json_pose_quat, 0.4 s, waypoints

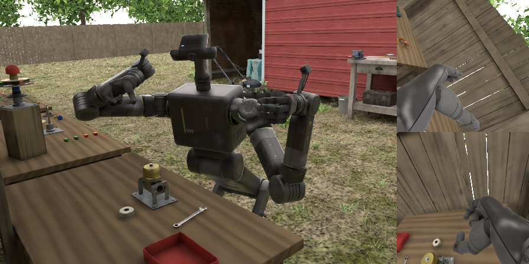R 447 -85 1144, 54 56 -63, 78 -61 14, 17, tips 17 23 107, 17 67 108, 6 44 74, -10 40 66, -21 39 60. L 449 396 1195, 65 -75 16, -76 -65 1, 96, tips 15 12 123, 21 -106 124, 4 -106 125, -13 -107 122, -28 -104 102. Base. Camera 1303 758 1378, -81 -51 -28, -52 85 -4
{"right": {"position": [0.447, -0.085, 1.144], "rotation": [0.131, -0.797, -0.423, -0.410], "gripper": 0.017, "thumb": [0.017, 0.023, 0.107], "index": [0.017, 0.067, 0.108], "middle": [0.006, 0.044, 0.074], "ring": [-0.010, 0.040, 0.066], "little": [-0.021, 0.039, 0.060]}, "left": {"position": [0.449, 0.396, 1.195], "rotation": [0.319, 0.590, -0.266, 0.692], "gripper": 0.096, "thumb": [0.015, 0.012, 0.123], "index": [0.021, -0.106, 0.124], "middle": [0.004, -0.106, 0.125], "ring": [-0.013, -0.107, 0.122], "little": [-0.028, -0.104, 0.102]}, "base": [0.000, 0.000, 0.000]}

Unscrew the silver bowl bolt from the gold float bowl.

{"right": {"position": [0.414, -0.082, 1.077], "rotation": [0.119, -0.853, -0.447, -0.239], "gripper": 0.007, "thumb": [0.017, 0.030, 0.104], "index": [0.019, 0.055, 0.104], "middle": [0.006, 0.044, 0.072], "ring": [-0.010, 0.040, 0.064], "little": [-0.021, 0.040, 0.058]}, "left": {"position": [0.450, 0.396, 1.194]}}
